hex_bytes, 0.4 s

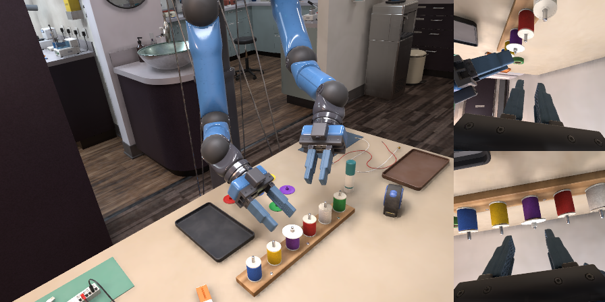R 66 488 573, 60 47 -65, 74 0 68, 52. L 151 418 612, -35 53 -77, 87 -13 -48, 21. Camera 582, -5 48 88, 99 11 0

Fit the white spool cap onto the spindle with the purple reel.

7B876F6F18008008007327FF7FE800800800800C74
